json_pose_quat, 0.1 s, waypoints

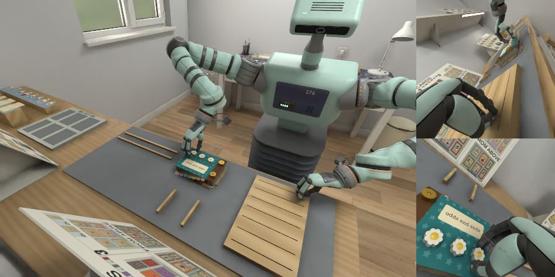R 480 -276 878, 0 0 -100, 92 -38 0, 21, tips 12 21 104, 20 54 105, 5 56 105. L 480 97 858, 24 -34 -91, -51 76 -41, 0, tips 12 -36 100, 20 -40 103, 3 -36 103. Base. Camera 957 35 1345, -72 -38 -58, -48 88 2
{"right": {"position": [0.480, -0.276, 0.878], "rotation": [0.000, 0.831, 0.556, 0.000], "gripper": 0.021, "thumb": [0.012, 0.021, 0.104], "index": [0.020, 0.054, 0.105], "middle": [0.005, 0.056, 0.105]}, "left": {"position": [0.480, 0.097, 0.858], "rotation": [0.065, -0.285, 0.935, -0.200], "gripper": 0.000, "thumb": [0.012, -0.036, 0.100], "index": [0.020, -0.040, 0.103], "middle": [0.003, -0.036, 0.103]}, "base": [0.000, 0.000, 0.000]}

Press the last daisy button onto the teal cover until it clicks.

{"right": {"position": [0.481, -0.277, 0.884], "rotation": [0.002, 0.834, 0.551, 0.001], "gripper": 0.022, "index": [0.020, 0.056, 0.105], "middle": [0.005, 0.057, 0.105]}, "left": {"position": [0.481, 0.096, 0.855], "rotation": [0.063, -0.285, 0.936, -0.199], "thumb": [0.008, -0.034, 0.100], "index": [0.020, -0.039, 0.103], "middle": [0.001, -0.041, 0.107]}}
